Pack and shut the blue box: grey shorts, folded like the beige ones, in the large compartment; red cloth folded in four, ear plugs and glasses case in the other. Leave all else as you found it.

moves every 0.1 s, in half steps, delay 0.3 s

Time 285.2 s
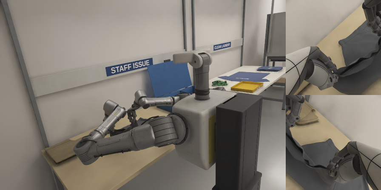C517 R466650575507600494424509565000t519551631i527560635m506558634r489554631e568619580 L430650543505600492554491416000t518451631i524437636m506439635r488444632e423619440

R471520533500502500500t501518491 L473520531500500500500t501481491
R471522533500502500500t501518491 L473522529t501481491
R473522531500500500500t501518491 L474522527500500500500t501481491
R473522529500500500500t501518491 L476522526498500500500t501481491
R475522529500500500500t501518491 L476522528t501481491
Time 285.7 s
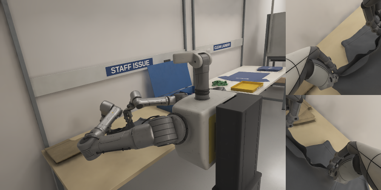C517 R458655584508599493425511565000t519551631i527560635m506558634r489554631e561617578 L422655551506599491554489417000t518451631i524437636m506439635r488444632e425619447

R475524531500500500500t501518491 L476524526500500500500t501481491
R475528531500500500500t501518491 L476526526t501481491
R474530527t501518491 L478528524t501481491
R476532526t501518491 L478530524t501481491
R478534524500500500500t501518491 L480532524500500500500t501481491
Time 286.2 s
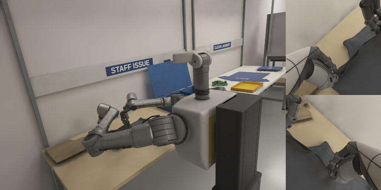C517 R450661593510599492425513565000t519551631i527560635m506558634r489554631e553617574 L415661559507599489554487417000t518451631i524437636m506439635r488444632e428620454

R480536524t501518491 L481534521t501481491
R482536523t501518491 L481536519t501481491
R483538519t501518491 L483538519500500502500t501481491
R485538517t501518491 L487536517t501481491
R488534512t501518491 L492532512t501481491
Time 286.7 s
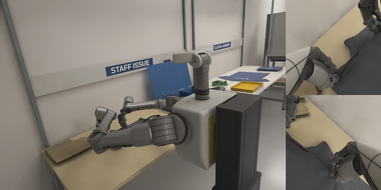C517 R443670600511599491425514565000t519551631i527560635m506558634r489554631e544617567 L408670566508599488554486417000t519451631i524437636m506439635r488444632e433621462

R493526507t501518491 L493524507t501481491
R498514502t501518491 L496514503t501481491
Rt501518491 Lt501481491
Rt501518491 Lt501481491
Rt501518491 Lt501481491
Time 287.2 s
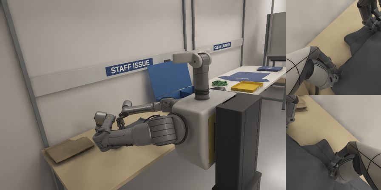C517 R438680605511599491425514565000t519551631i527560635m506558634r489554631e535618559 L404680570508599488554486417000t519451631i524437636m506439635r488444632e437623468

Rt501518491 Lt501481491
Rt501518491 Lt501481491
R505498495t501518491 Lt501481491
R509498492t501518491 Lt501481491
Rt501518491 Lt501481491
Rt501518491 Lt501481491
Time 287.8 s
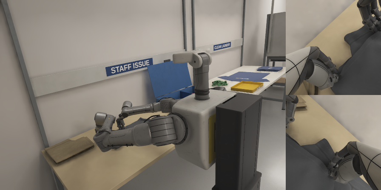C517 R438681605510599491425513565000t519551631i527560635m506558634r489554631e534618558 L404681570507599488554486417000t519451631i524437636m506439635r488444632e438624468

Rt501518491 Lt501481491
Rt501518491 Lt501481491
Rt501517492i495485494 Lt501484493i498516494m500507497
Rt500509496i496489496m500497498r500502500 Lt500488495i498514495m500506497
R504496499t498495501i498497499m500502500r500506500 L502496500t500489496i498513496m500506498
Rt498487503i500502500m500505501r500508500 Lt500495498i499509497m499504498r500498500
R504496497500500502500 L500496500502500502500t499505501i500503498m500500499r500494500
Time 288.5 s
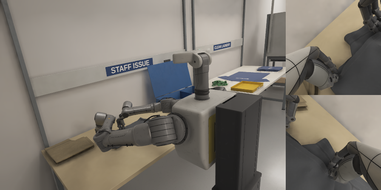C517 R438681605510599491425513565000t519551631i527560635m506558634r489554631e535619559 L404681570507599488554486417000t518451631i524437636m506439635r488444632e438624468

R504498497502500502500t498486503i500505500m501507502r500506500 L500498500t498512502i501497499m500496500r501492499
R506496497502500502500t499495501i500503500m501503501r500503500 L500496500502500502500t498510503i500499500m500498500r500495500
Rt499495500i500505500m500505500r500505500 Lt498511502i500495501m500495501r500494500
R506496497500500502500t500500499i500501500m500501499r500502500 L504496497502500502500t499504500m500497500
R504494497t500497500i500504500m500504500r500504500 L504496497t499505500i500495500m500495500r500494500
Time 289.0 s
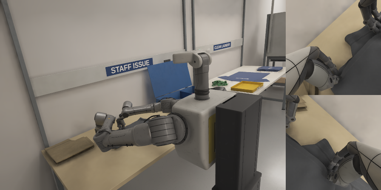C517 R438680605510599492425512565009t516538634i525563635m506563635r489563631e536619559 L404680571507599489554487417003t517457633i525438635m507438635r488439631e438624468

R504490497502500502500t500499500i500502500m500501500r500502500 L504492497502500502500t500500499i500499500m500499500r500499500e499494504
R505482495503500504500t499495500i500505500m500505500r500505500 L504482497504500501500t500503500i500497500m500497500r500497500
R507470495503500506500t500498500i500502500m500502500r500502500 L504468497505500503500r500499500
R510450496505500505500t499495500i500504500m500505500r500504500e518484523 L506450497505500503500t499505500i500495500m500495500r500495500
R509440494505500503500t500498500i500502500m500501500r500501500 L506440497505500503500t500502500i500498500m500498500r500498500
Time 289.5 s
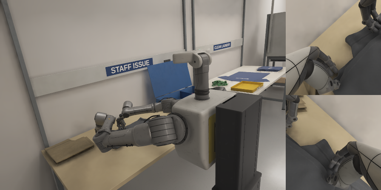C517 R438680605508599493425511565018t516534634i525568635m507568635r489569631e537619561 L404680571506599491554489417019t516467634i525432635m507432635r488431631e437624467

R510444496503500504500t499495500i500505500m500504500r500504500 L506444497t499504500i500496500m500496500r500496500
R507460495m500503500r500504500 L506460499502500502500t499504500i500496500m500496500r500496500
R506480497m500503500 L502480500
L502494498
hold
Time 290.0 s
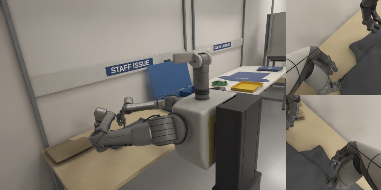C517 R439669605505600497424506565027t515529634i525572635m507572635r488573631e544616567 L404669571503600495555494416026t515470634i525428636m507428635r488428631e433620464

hold
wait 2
R502498500
R500498500
hold
hold
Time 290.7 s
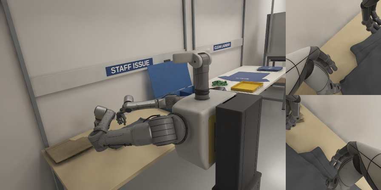C517 R440666604504600497424505565033t515526634i525576635m507575635r488576631e544616568 L404666571502600496555495416034t514474634i525424636m507424635r488424631e433619463

R516484489 L515484491
R533470480502500502500m500501500 L530470483
R551456469503498504500 L546456474502502502500
R564448459501496504500t500499500i500501500 L559448465504504501500t500501500i500499500r500499500
R569448456500496502500e569496537 L564446461504504501500e480494467
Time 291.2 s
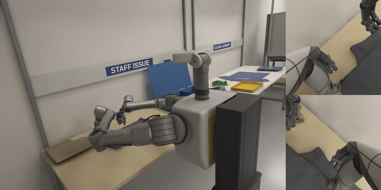C517 R440665604504600497424505565033t515526634i525576635m507575635r488576631e545616569 L405665570503600496555495416034t514474634i525424636m507424635r488424631e432619463

R571454455500496502500r500501500e564494532 L566454460502502502500m500499500e483492470
R571462455500498502500e564496528 L566462460502502502500
R574472457500498500500e565504521 L568472460
R576480457500498500500 L570482458500502500500
R578488456500498500500 L571486455500502500500
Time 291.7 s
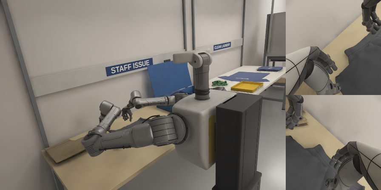C517 R454654596501600500423501564035t514525634i525576635m507576635r488577631e564616579 L418654563500600499553499415035t514475634i525424636m507424635r488423632e427619453

R580490456 L573490455
R580490456500500500500 L575492455500500500500
R582492457 L577492454
R584494457500500500500e562502506 L577494452500500500500
R586496457e568498505 L579496450500502500500
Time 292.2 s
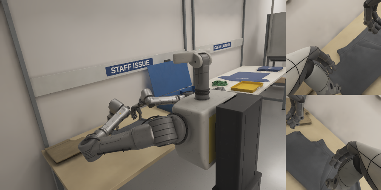C517 R475648583498600501422498563035t514525634i525577635m507576635r488577631e582619584 L438648551499600501552502415036t514475634i525423636m507423635r488423632e425622446

R584496457 L579496452500502500500
R569498464500500498500 L566498458500500500500
R551500475 L548498470
R528500485 L526500483
L509500494
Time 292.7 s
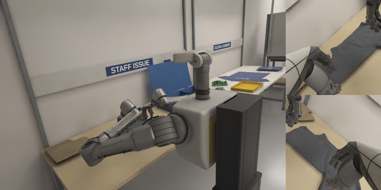C517 R495647574497600502422496563035t514525634i525577635m507576635r488577631e600620585 L456647540498600503552504415036t514475634i525423636m507423635r488423632e427626444

R500498498500498500500
hold
R502496498500500500500
hold
R502498498 B500494500
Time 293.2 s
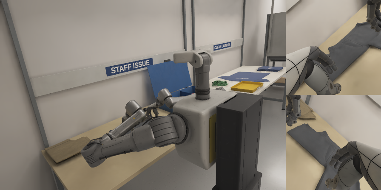C517 R504647569497600502422497563035t514525634i525577635m507576635r488577631e606620585 L464647535498600503552504415036t514475634i525423636m507423635r488423632e428628445

B500483500
B501471500
B501460500
B501450500
B501442501
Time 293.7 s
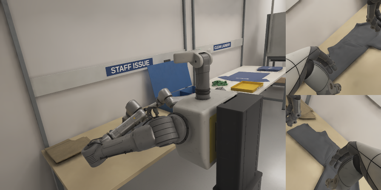C517 R505647571498600503422497563035t514525634i525577635m507576635r488577631e608620587 L466647536499600503552503415036t514475634i525423636m507423635r488423632e430628447

B501437501
B501434500
B502434500
B502436500
B501440500
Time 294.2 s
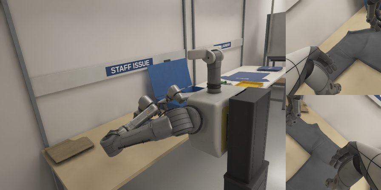C517 R526647589497600502422497562035t514525634i525577635m507576635r488577631e628620605 L486647555498600503552503415036t514475634i525423636m507423635r488423632e450628465

B501446500
B501454500
B500465500
B500477500
B500489500
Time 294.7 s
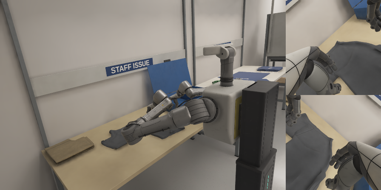C517 R550647612497600502422496562035t514525634i525577635m507576635r488577631e652620627 L511647577498600503552503415036t514475634i525423636m507423635r488423632e474628487

hold
hold
hold
hold
R502512486500502500500 L506512489
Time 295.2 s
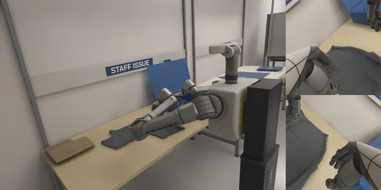C517 R558647619497600502422496562035t514525634i525577635m507576635r488577631e659620634 L519647584498600503552503415036t514475634i525423636m507423635r488423632e482628494

R499528468500504502500 L505528473500502500500
R497546450502506502500 L507546458502504502500
R502558439502508502500 L510558452502504502500
R505564434502510502500 L512566451502506502500
R509568436500510502500 L513566457502506502500
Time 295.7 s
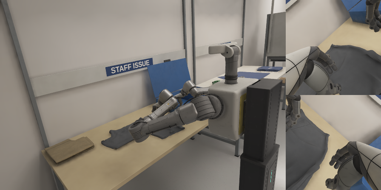C517 R558650616497600502423496564035t514525634i525577635m507576635r488577631e658623633 L519650582498600503552503414036t514475634i525423636m507423635r488423632e482630491

R515568436500510500500 L514568461502504502500
R518566440502508500500e490556467 L514566465502504500500e512532449
R518554452502506502500e495542472 L511554472502504500500
R514538465500506502500 L507538481
R509520480500504500500 L505520491500502500500
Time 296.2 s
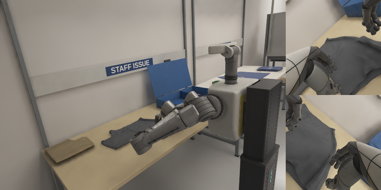C517 R559665602495600504428494569035t514525634i525577635m507576635r488577631e653640625 L521665571497600505548506412036t514475634i525423636m507423635r488423632e484641476

R503506493
hold
hold
hold
hold
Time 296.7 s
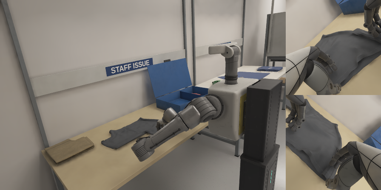C517 R562676592495600505432493573035t514525634i525577635m507576635r488577631e653648621 L523676566497600506545507411036t514475634i525423636m507423635r488423632e486645470

hold
R500500500
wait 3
R502504498 L502504498
R502510498502500502500 L502510498
R502516498 L502518498
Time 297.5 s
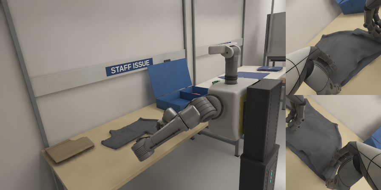C517 R562676593495600505432493573035t514525634i525577635m507576635r488577631e653648621 L523676567497600506545507411036t514475634i525423636m507423635r488423632e486645470

R504520497503500504500 L502522498
R502524500503500504500 L502524498
R502524500505500503500 L502522500
R502518498 L500520500
R502512498503500504500 L500514498
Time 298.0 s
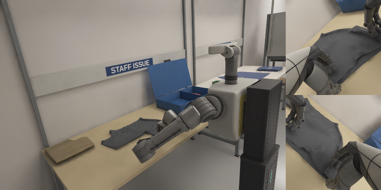C517 R562679592494600506432491573035t514525634i525577635m507576635r488577631e655649620 L523679566497600506546507411036t514475634i525423636m507423635r488423632e487647468

R502506498 L502506498
R502506500
R500506500
Rt500499500
Rt500501500i500498500m500498500r500498500 Lt500500501i500502500m500502500r500502500
